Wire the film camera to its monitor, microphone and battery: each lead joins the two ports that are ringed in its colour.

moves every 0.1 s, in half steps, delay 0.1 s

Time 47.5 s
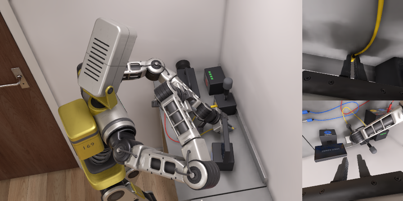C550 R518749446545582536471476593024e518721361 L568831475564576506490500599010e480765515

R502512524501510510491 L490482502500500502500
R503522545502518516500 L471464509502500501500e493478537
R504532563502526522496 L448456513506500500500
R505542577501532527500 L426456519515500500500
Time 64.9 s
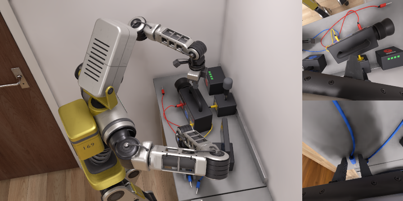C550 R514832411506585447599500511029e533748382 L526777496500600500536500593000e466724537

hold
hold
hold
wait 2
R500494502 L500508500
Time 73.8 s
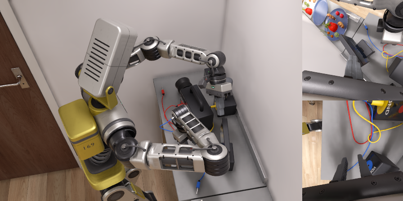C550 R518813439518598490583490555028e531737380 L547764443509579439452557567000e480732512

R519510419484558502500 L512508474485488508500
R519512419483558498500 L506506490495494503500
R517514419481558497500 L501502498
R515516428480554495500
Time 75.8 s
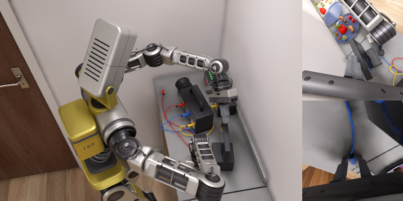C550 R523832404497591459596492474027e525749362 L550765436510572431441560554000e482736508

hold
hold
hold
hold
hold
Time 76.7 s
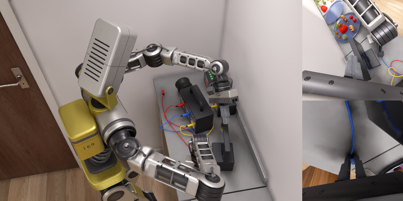C550 R523831404497591459596492474013e525749362 L551766436510572431434557549000e482737508

R496472509500490502500 L507530502494464534500
R497470513499480504500 L506530500494464533500
R497472519498464507500 L504524499494474524500
R495474522497450511500 L502514500496484516500
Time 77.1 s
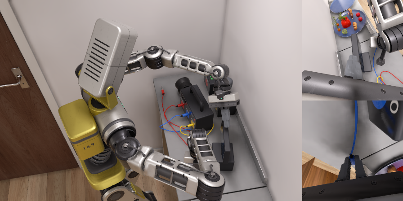C550 R522825406500591458599494485013e525747362 L552773436511572431412539527000e483739508

R496476524495442514500 L502506500500492508500
R496480524493438514500 L500502498500498502500
R496482526493436512500e513480542
R497482530491438513500
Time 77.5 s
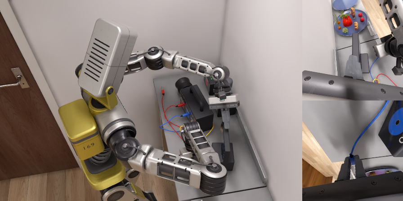C550 R521819412512590457593505536012e529743371 L552774436511572431409535522000e483740508

R497482530487438514500
R497484530485438516500 L500500500
R498486532483438515500 L500506500
R500488531483440515500 L500512500
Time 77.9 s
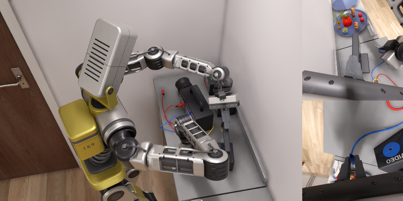C550 R521816418521587456569518570012e531740378 L552774436511572431409535522000e483740508

R502488531481440515500 L500514502
R504490532479440516500 L500514502502500501500
R507492529479444514500 L499518502505502503500
R510494524480452511500e499486544 L497526505505502505500
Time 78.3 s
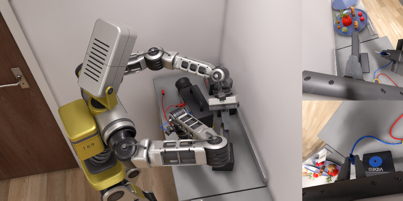C550 R521813426533583455524538589012e533738392 L552776436510572431409535522000e483741507

R508496516484466508500 L495532505507502504500
R509498510489478505500 L493536506
R507500504497490503500 L493538506507504504500
hold
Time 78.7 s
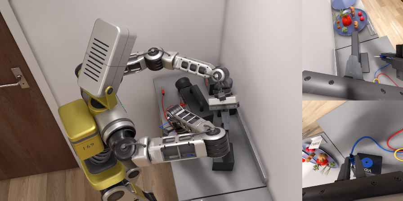C550 R523813428538581455505547588012e533736396 L552776436511572431409535522000e483741507

hold
hold
L493538506510502506500
R502500501
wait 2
R502516510498500500500
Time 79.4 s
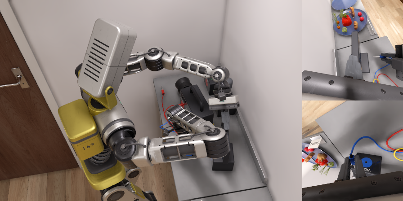C550 R523813428538581455505546589012e533736396 L552776436510572431409535522000e483741507

R503532520
R506540523
R509540520
R517532516
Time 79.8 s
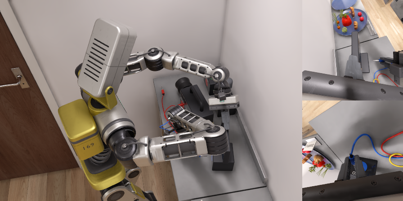C550 R524819432538581454505547588012e533740401 L552776436510572431409535522000e483741507

R523520511
R526508504498502500500
R527502501
R529500499500500500500
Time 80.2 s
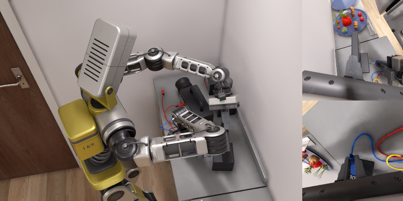C550 R528823434537580453506548588012e534742403 L552776436510572431409535522000e483741507

R531500498
R529500501
R531500500500500498500
R533498502501500496500 L491538506
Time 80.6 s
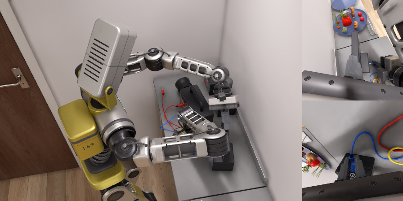C550 R534823433537581454505548588013e534742400 L552776436511572431409535522000e483741507

R538496503502500491500 L489540505
R545494505 L488542503508506508500
R545492507501502487500 L488542501
R539492507 L487542499
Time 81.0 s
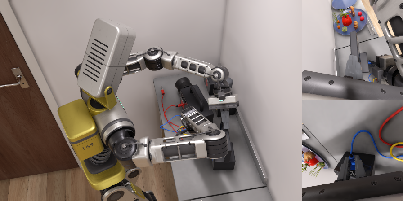C550 R537823433537581454505548588013e534741399 L552776437511572431409535522000e483741508

hold
hold
hold
R524494506501502489500 L489542499
R516496504502502491500 L491542498
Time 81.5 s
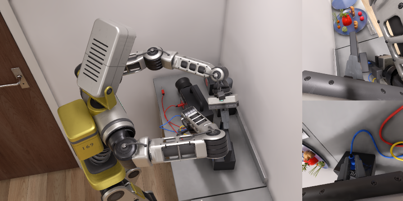C550 R537823433537581454504548588013e534741399 L552776437511572431409535522000e483741508

R507498504501502496500 L494540500508504506500
R499500502
hold
hold
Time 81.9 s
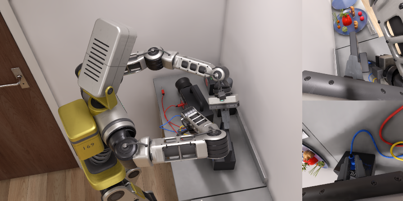C550 R537823433538581454504548588013e534742398 L553776437511572431409535522000e483741508

R499500502500504500512 L494538500
R497498505 L494536500
R492484510 L494528500505502505500
R488472517 L494514500505502503500
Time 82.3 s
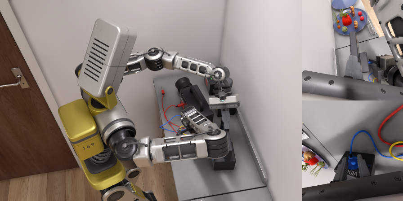C550 R537822433537581454505548588025e534742399 L553776437510572431409535522000e483741507

R486466520 L496496501502500501500e498486500
R488468517 L498478500500500500500
R490482511 L500468500
R497494503 L500474500500500498500
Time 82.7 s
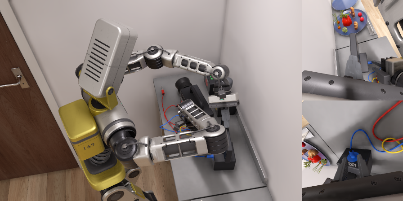C550 R534816437537581454506548588025e533738401 L552773437511572431409535522000e482739508

L500488500
hold
hold
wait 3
R498502499
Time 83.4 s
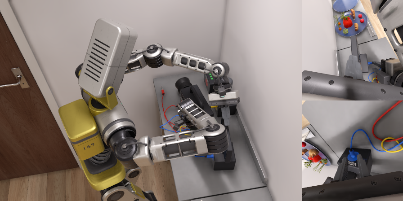C550 R534815437537581454506548588025e533738402 L552770437511572431409535522000e482737508

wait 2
R500502500
hold
R500500502
R497492505
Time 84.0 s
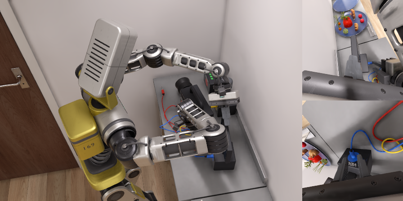C550 R534816437537581454506548588025e533738402 L552770437511572431409535522000e482737508

R493484512
R483482529
R473482548
R465490565
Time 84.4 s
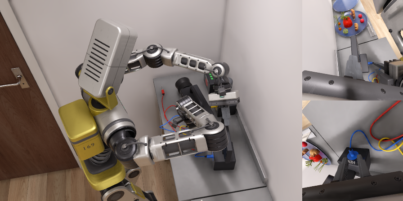C550 R532813441537581454506548588025e533737405 L552770437511572431409535522000e482737508

R461502574
R464514569e480510575
R470520559e479514565
R479518540
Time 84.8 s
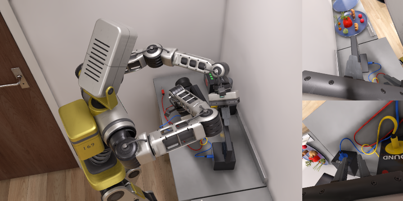C550 R524813456537581454506548588025e529739421 L552770437511572431409535522000e482737508

R489514521
R495512512
hold
hold
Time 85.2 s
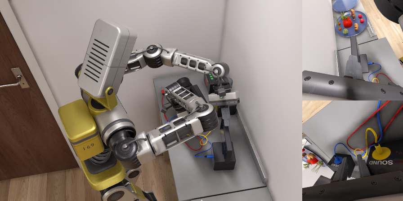C550 R521815461537581455507546589025e528741426 L552770437511572431409535522000e482737508

hold
B500500501
B500500507
B500500519
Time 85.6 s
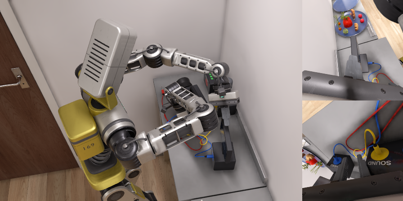C550 R521815462537582456506545589025e528741427 L552770438512572431409535522000e482737508

B500500533
B500500545
R500498500 L500498502 B500500555
L500500502 B500500563
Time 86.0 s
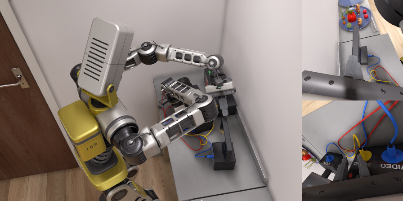C550 R517816476543581460493547588025e528741442 L552770455520572433407535509000e472737516

R500500500500498500500 B500500569
L498500500500498500500 B500500573
L498500500 B499500574
B499500571
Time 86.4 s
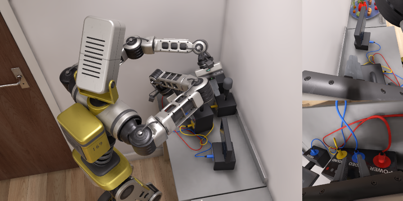C550 R509816493550581469476547585025e527741459 L546770480533572439407535491000e459737523

B500500566
R500500500 B501500559
B500500550
L501500498 B500500538
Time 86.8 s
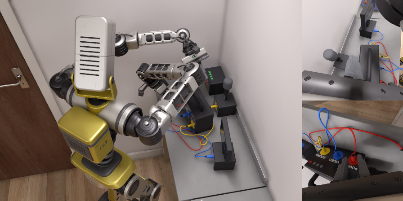C550 R497816509555581479460547578025e521741480 L536770504545571446411535472000e442737529

R501500498 B500500525
B500500512
R504500499500502500500 L504502499
L501500498500502500500
